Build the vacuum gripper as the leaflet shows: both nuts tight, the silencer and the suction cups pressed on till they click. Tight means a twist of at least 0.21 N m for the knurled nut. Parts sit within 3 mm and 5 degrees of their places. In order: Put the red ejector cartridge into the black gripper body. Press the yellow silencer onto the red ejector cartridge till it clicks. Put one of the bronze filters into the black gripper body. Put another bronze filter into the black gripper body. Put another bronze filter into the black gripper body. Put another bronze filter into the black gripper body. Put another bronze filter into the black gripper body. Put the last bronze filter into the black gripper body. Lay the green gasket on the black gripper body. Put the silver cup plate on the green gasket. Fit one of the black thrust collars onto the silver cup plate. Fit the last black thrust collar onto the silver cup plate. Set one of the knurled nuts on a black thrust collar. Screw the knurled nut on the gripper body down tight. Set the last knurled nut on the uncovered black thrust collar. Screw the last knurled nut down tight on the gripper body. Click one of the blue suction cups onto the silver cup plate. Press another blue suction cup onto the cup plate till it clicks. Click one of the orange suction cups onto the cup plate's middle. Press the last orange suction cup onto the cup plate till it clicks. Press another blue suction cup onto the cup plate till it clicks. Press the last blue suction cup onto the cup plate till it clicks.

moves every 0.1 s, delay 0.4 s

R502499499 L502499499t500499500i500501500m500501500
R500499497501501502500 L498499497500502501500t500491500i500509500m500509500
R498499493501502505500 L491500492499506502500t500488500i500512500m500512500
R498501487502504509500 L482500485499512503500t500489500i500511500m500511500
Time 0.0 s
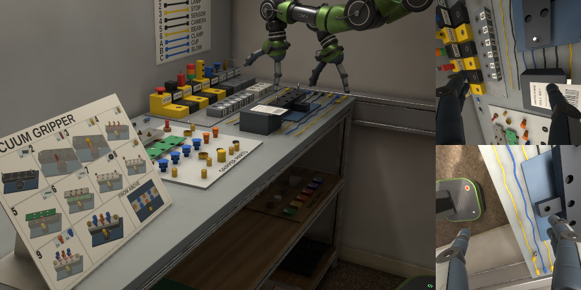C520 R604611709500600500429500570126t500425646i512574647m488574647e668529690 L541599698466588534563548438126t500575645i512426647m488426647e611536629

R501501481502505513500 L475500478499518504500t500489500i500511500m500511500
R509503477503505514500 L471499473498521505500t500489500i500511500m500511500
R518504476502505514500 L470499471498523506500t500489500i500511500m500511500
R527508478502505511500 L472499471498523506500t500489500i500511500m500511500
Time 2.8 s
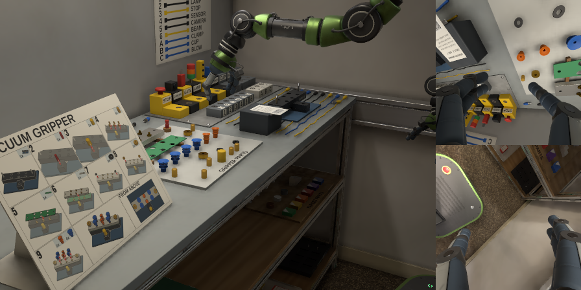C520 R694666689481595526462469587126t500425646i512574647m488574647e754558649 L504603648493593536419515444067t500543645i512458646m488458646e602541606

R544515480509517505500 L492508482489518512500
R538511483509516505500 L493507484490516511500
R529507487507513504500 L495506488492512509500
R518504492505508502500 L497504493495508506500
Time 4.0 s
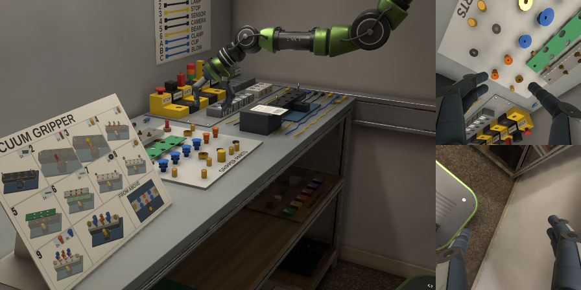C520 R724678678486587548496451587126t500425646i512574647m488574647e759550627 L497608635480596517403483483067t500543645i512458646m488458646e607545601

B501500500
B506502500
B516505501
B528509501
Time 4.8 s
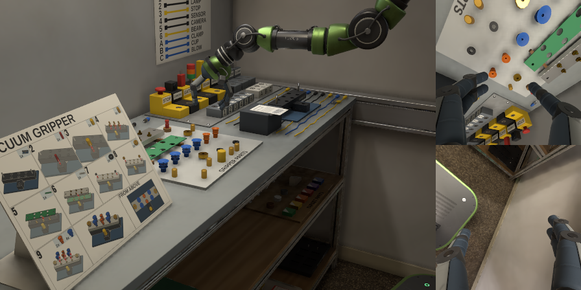C520 R721678679485586548496451587126t500425646i512574647m488574647e757550629 L494607636480596518403483483067t500543645i512458646m488458646e604545603

B556519502
B556518502
B553517502
B547516502
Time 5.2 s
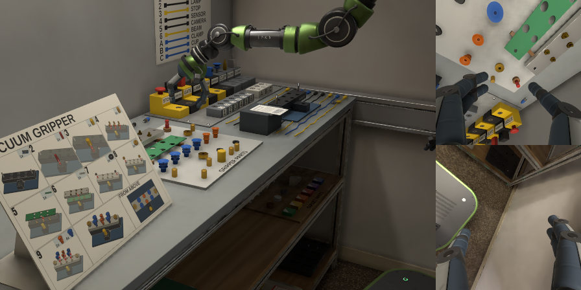C520 R701678689485587548496451587126t500425646i512574647m488574647e740550638 L474608645480596517403483482067t500543645i512458646m488458646e586545611

B539513502
B530510501
B520506500
B509503500
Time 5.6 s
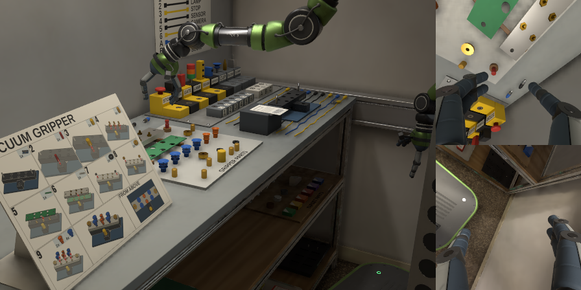C520 R678678700485587548495451587126t500425646i512574647m488574647e717550649 L452608655480596517403483482067t500543645i512458646m488458646e564545621

hold
hold
hold
hold
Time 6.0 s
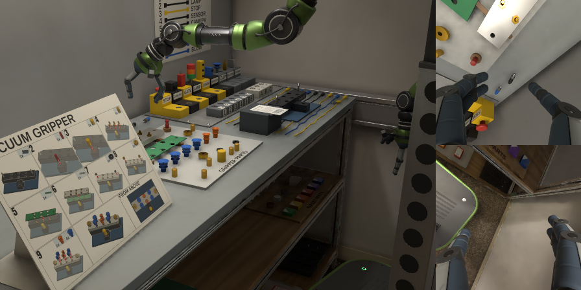C520 R667678705485587547495451587126t500425646i512574647m488574647e705550655 L440609659480597517403484482067t500543645i512458646m488458646e552546626

hold
hold
hold
hold
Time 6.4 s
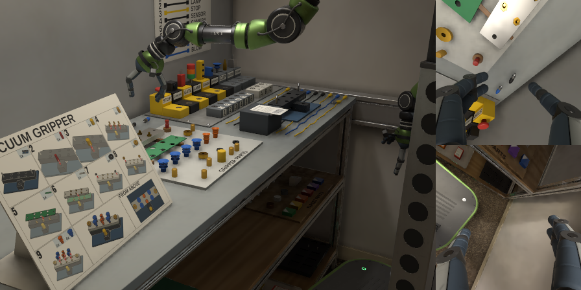C520 R668678705485587548495451587126t500425646i512574647m488574647e704550655 L442608659480596517403483481067t500543645i512458646m488458646e552545627

hold
hold
hold
hold
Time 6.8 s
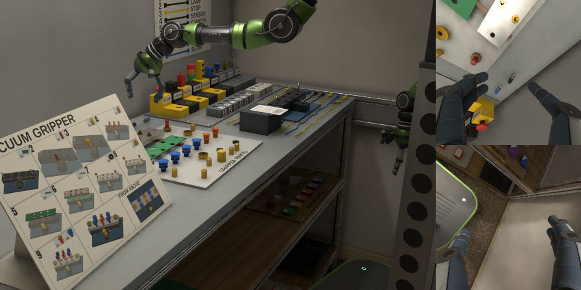C520 R667678705485587547495451587126t500425646i512574647m488574647e704550655 L441608659480596517403483481067t500543645i512458646m488458646e551545627

L504503502500499497500
L510506503500498493500
L518510504497498487500
L524514504494499484500
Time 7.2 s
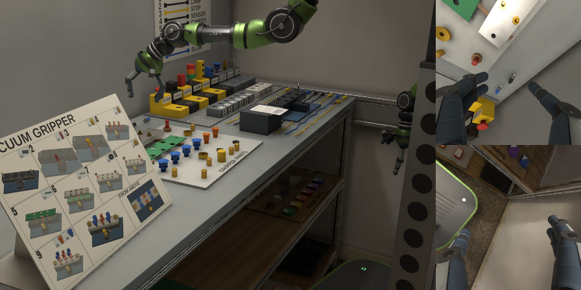C520 R668678705485587548495451587126t500425646i512574647m488574647e704550655 L441608659480596517403483481067t500543645i512458646m488458646e551545627

R502500500 L532522505489501484500
L535529505487504487500
L532530504488505492500
L525526503492505497500
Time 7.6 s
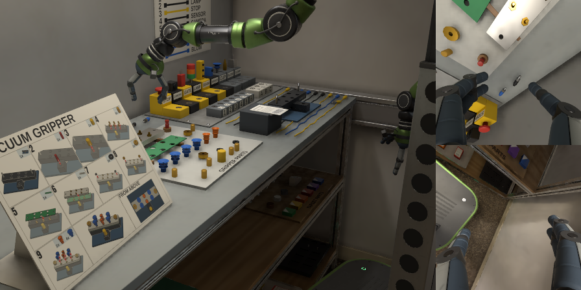C520 R667678705485587548495451587126t500425646i512574647m488574647e704550655 L445611660489598516402492480067t500543645i512458646m488458646e550544628

L515516502
hold
hold
hold
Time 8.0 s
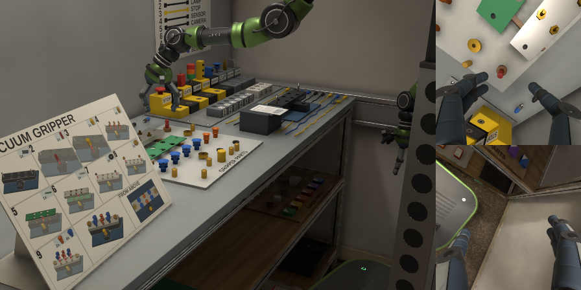C520 R668678705485587548495451587126t500425646i512574647m488574647e702550654 L455620661503600503401503484067t500543645i512458646m488458646e549542631

hold
hold
hold
hold
hold
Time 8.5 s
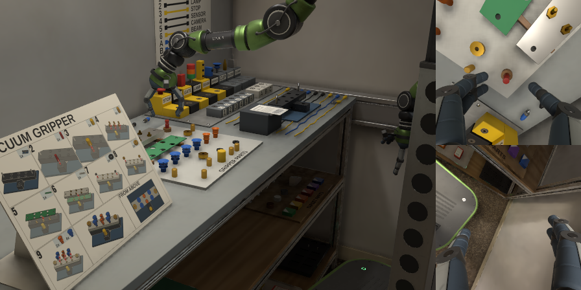C520 R668678705485587548495451587126t500425646i512574647m488574647e702550654 L458623662503600501401503486067t500543645i512458646m488458646e551543632

hold
L502498499
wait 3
L502499500
hold
hold
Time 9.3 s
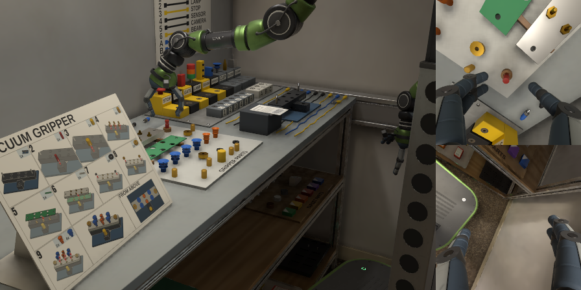C520 R668678705485587548495451587126t500425646i512574647m488574647e702550654 L458623662503600501401503486067t500543645i512458646m488458646e551544632

Lt500491500i500508500m500508500
Lt500488500i500512500m500512500
Lt500488500i500512500m500512500
Lt500488500i500512500m500512500
Lt500488500i500512500m500512500
Lt500495500i500505500m500505500
Lt500492498i500507499m500507499
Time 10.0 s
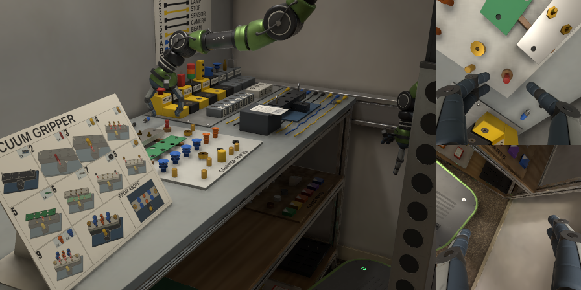C520 R668678705485587548495451587126t500425646i512574647m488574647e702550654 L458623662503600501401503486056t500537645i512464647m488464647e551544632

Lt500498500i500503500m500503500
Lt500493498i500506498m500506498
Lt500482493i500515495m500515495
Lt500499500i500502500m500502500
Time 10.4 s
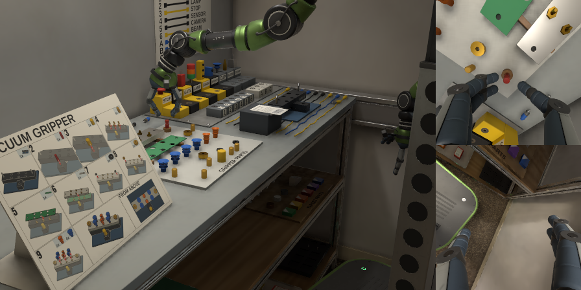C520 R668678705485587548495451587126t500425646i512574647m488574647e702550654 L458623662503600501401503486030t500524645i512477647m488477647e551544632

Lt500491497i500508498m500508498
Lt500509505i500494503m500494503
hold
hold
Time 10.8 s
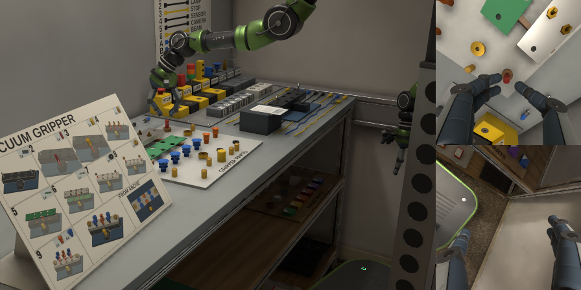C520 R668678705485587548495451587126t500425646i512574647m488574647e702550654 L458623662503600501401503486016t500516643i512483645m488483645e551544632

hold
hold
hold
hold
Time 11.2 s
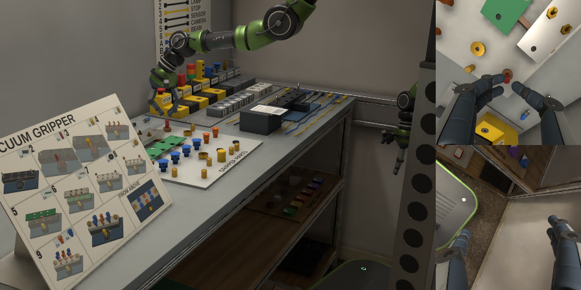C520 R668678705485587548495451587126t500425646i512574647m488574647e702550654 L458623662503600501401503486014t500516644i512484646m488484646e551544632

L501501502
L501505504
L501510504
L501513503
L501514501
L501513500
L501510500500500500500
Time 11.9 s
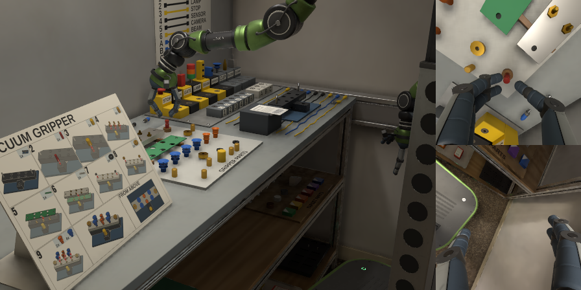C520 R668678705485587548495451587126t500425646i512574647m488574647e702550653 L458624662503600501401503486020t500519646i512482646m488482646e551543632

L501506500
L501503500
hold
hold
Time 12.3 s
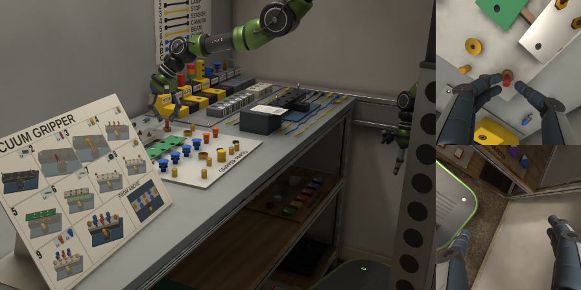C520 R668678705485587548495451587126t500425646i512574647m488574647e702550653 L458629663503600500401503486020t500519646i512482646m488482646e548542634

Lt500495500i500504500m500504500
Lt500494500
Li500505500m500505500
Lt500494500i500505500m500505500
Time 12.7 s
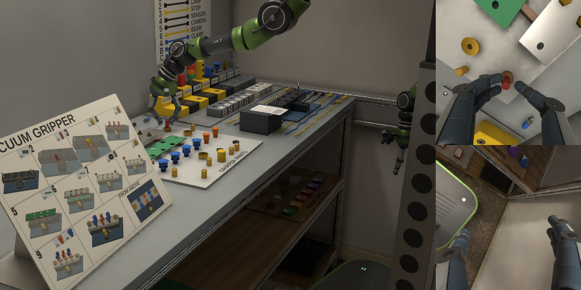C520 R668678705485587548495451587126t500425646i512574647m488574647e702550653 L458631663503600500401503486020t500519646i512482646m488482646e547540634

Lt500494500i500505500m500505500
Lt500494500i500505500m500505500
Lt500499500i500505500m500501500
Lt500497498i500502499m500502499
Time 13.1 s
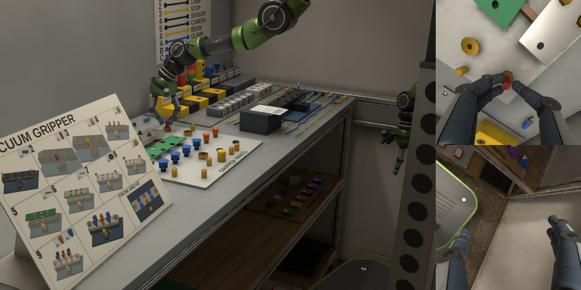C520 R668678705485587548495451587126t500425646i512574647m488574647e702550653 L458631663503600500401503486011t500514646i512486646m488486646e547540634

Lt500493497i500504498m500505498
Lt500491495m500506497
Lt500493497m500505498
Li500504498m500506498
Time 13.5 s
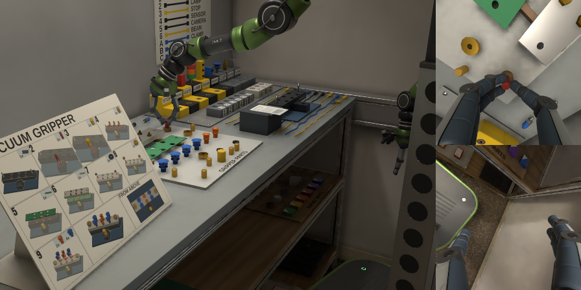C520 R668678705485587548495451587126t500425646i512574647m488574647e702550653 L458630663503600500401503486005t500511647i512489647m488488647e547540634

Li500505498
hold
hold
L502487500t500494498
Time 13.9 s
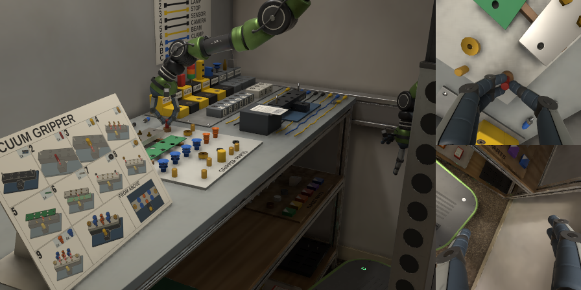C520 R668678705485587548495451587126t500425646i512574647m488574647e702550653 L458631663503600500401503486003t500509645i512489647m488488647e547540634

L502473500i500505498
L504455501m500507498
L508443503t500493497i500506498m500507497
L520441508t500492497m500508497
L532446515
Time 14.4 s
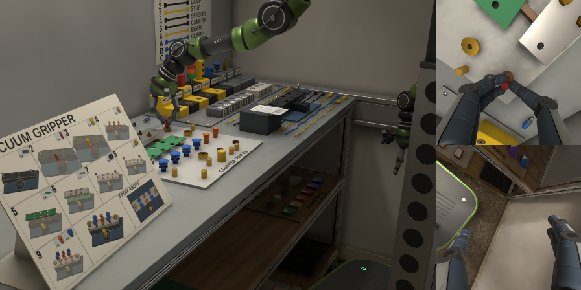C520 R668678705485587548495451587126t500425646i512574647m488574647e702550653 L458630663503600500401503486003t500509645i512489646m488489647e547541634

L545460521
L554473526500499499500
L561486529
L563494530
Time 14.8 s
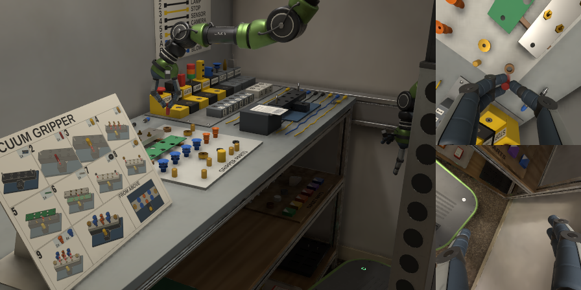C520 R668678705485587548495451587126t500425646i512574647m488574647e702550653 L460614664502600501401502486002t500509645i512490646m488489647e555546632

L564498530
L563500530
L563500530
L563500529500499499500
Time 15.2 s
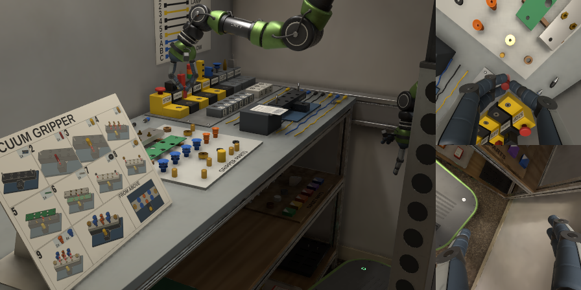C520 R668678705485587548495451587126t500425646i512574647m488574647e702550653 L476603672502600501401503485002t500509645i512490646m488489647e566552631

L563499530
L563499530
L563500530
L563500529
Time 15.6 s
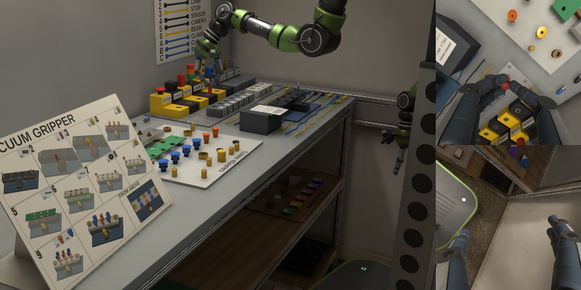C520 R668678705485587548495451587126t500425646i512574647m488574647e702550653 L497602683503600501401503485002t500509645i512490646m488489647e578556630

L563500529500499500500
L563499529
L562499529
L562499530
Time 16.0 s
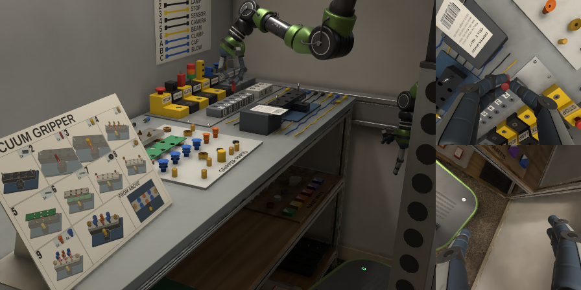C520 R668678705485587547495451587126t500425646i512574647m488574647e702550653 L517602693503600501401503484002t500509645i512490646m488489647e587558629

L562500530
L563500530
L562500529500499499500
L562501529
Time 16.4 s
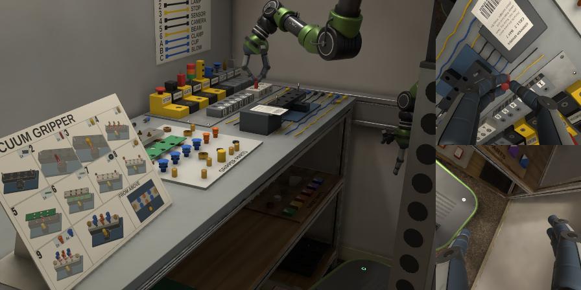C520 R668678705485587547495451587126t500425646i512574647m488574647e702550653 L536602702502600500401502483002t500509645i512490646m488489647e592559630

L561506529
L558515527
L549530523
L538542517
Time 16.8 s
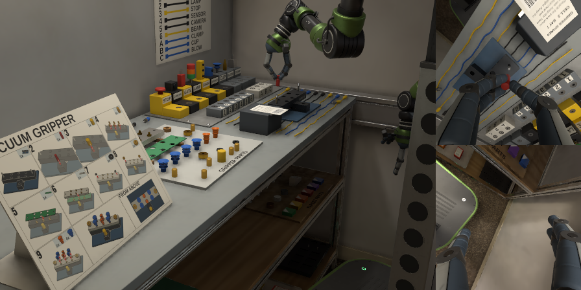C520 R668678705485587547495451587126t500425646i512574647m488574647e702550653 L559602714502600500402502483002t500509645i512490646m488489647e595558634

L523544510
L512538504
L504524501
R500500499
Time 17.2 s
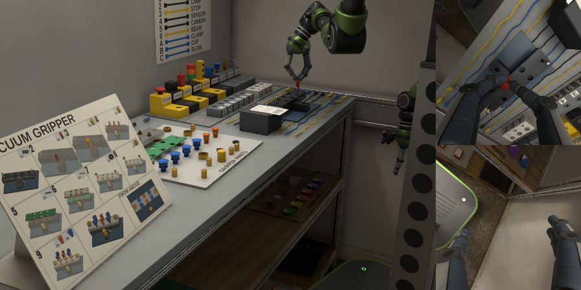C520 R668678705485587547495451587126t500425646i512574647m488574647e702550653 L576605723502600500402502482002t500509645i512490646m488489647e599556641

hold
hold
hold
hold
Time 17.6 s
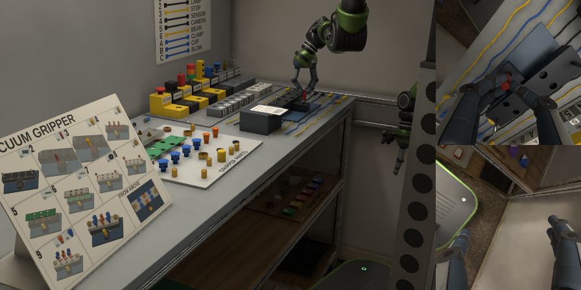C520 R668678705485587547495451587126t500425646i512574647m488574647e702550653 L584620727503600500402503482002t500509645i512490646m488489647e601555644

hold
hold
hold
L499500498
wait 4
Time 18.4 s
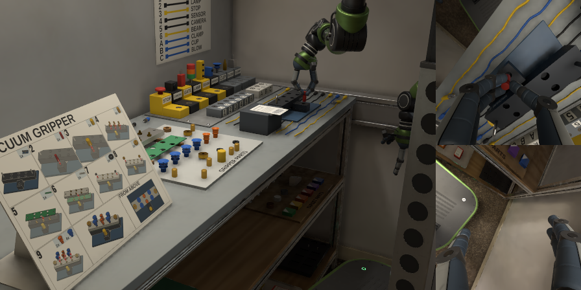C520 R668678705485587547495451587126t500425646i512574647m488574647e702550653 L584621727503600500402503482002t500509645i512490646m488489647e601555644

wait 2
L499500499501500499500
L498500499502500497500
L498501499
L498502499502500497500
L499503499
L499504498
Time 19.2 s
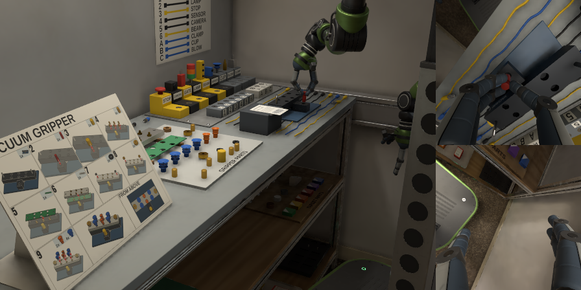C520 R668678705485587547495451587126t500425646i512574647m488574647e702550653 L584621726503600501402503482002t500509645i512490646m488489647e601555644

L500505499
L500506499
L501506499
L500506499
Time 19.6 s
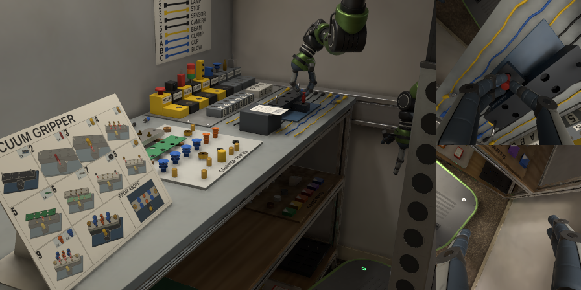C520 R668678705485587547495451587126t500425646i512574647m488574647e702550653 L583622726506600503402507482002t500509645i512490646m488489647e600556642

L500506499
L500505499
L500505499
L500505499
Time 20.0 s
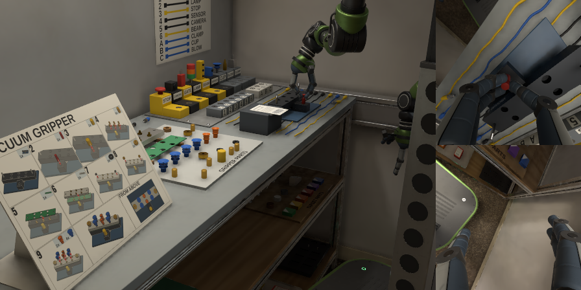C520 R668678705485587547495451587126t500425646i512574647m488574647e701550653 L583624726507600503402507482002t500509645i512490646m488489647e600556642

L500505499
hold
hold
hold
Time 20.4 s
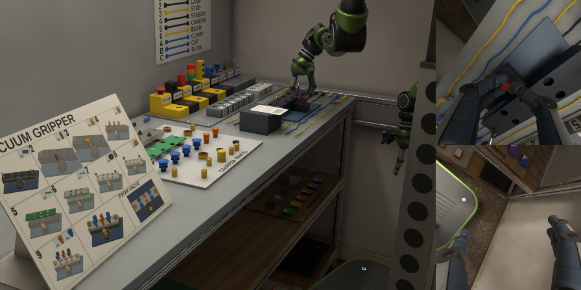C520 R668678705485587547495451587126t500425646i512574647m488574647e701550653 L583626726507600503402507482002t500509645i512490646m488489647e600556643

Lt500495498i500505498m500506497
Lt500498499i500502499m500502499
Lt500501500i500499500m500499500
Lt500502500i500498500m500498500
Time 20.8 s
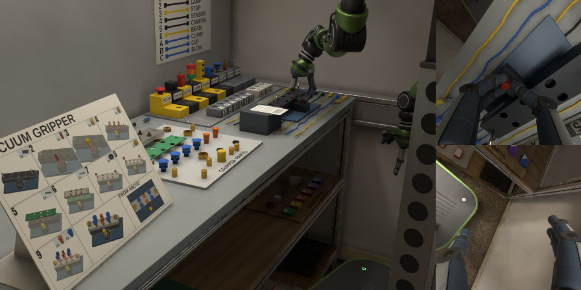C520 R668678705485587547495451587126t500425646i512574647m488574647e701550653 L583627726507600503402507482002t500509645i512490646m488489647e600555643

Lt500503500i500496500m500497500
Lt500504500i500495500m500496500
Lt500507500i500493500m500494500
Li500496500
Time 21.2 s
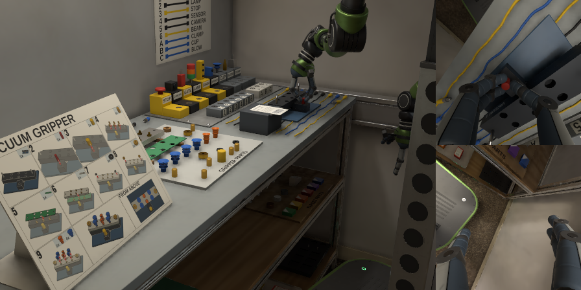C520 R668678705485587547495451587126t500425646i512574647m488574647e701550653 L583627726507600503402507482004t500510646i512489646m488488647e600555643

Li500498500m500499500
hold
hold
hold
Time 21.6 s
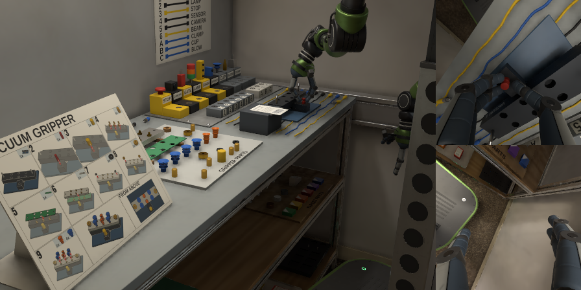C520 R668678705485587547495451587126t500425646i512574647m488574647e701550653 L583627726507600503402507482015t500515646i512483646m488483647e600555643

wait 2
L501497499
L501487499
L500474498500499500500t500504500i500496500m500496500
L495459491500496500500t500507500i500493500m500492500
L489452481500492500500t500507500
L479459466500490500500m500495500
